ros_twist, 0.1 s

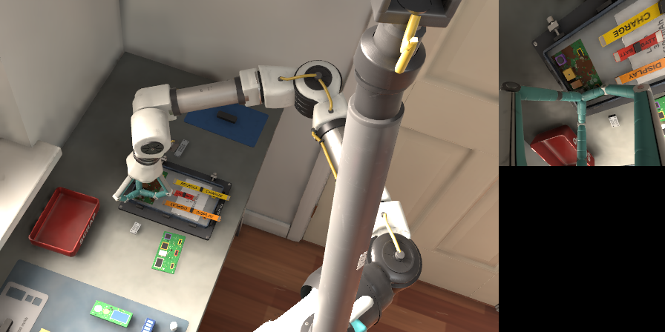R 619 -8 779, 13 7 -99, -90 43 -9, 0, tips 0 -7 167, 5 2 169, -6 3 168. Camera -29 344 2037, 37 -42 -83, -62 -77 11

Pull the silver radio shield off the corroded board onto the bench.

twist: {linear: {x: 0.002, y: -0.002, z: -0.016}, angular: {x: 0.00, y: 0.00, z: 0.00}}
gripper: {position: 0.000}
thumb: {thumb_x: 0.000, thumb_y: -0.019, thumb_z: -0.011}
index: {index_x: -0.018, index_y: -0.012, index_z: -0.019}
middle: {middle_x: -0.008, middle_y: 0.001, middle_z: -0.012}
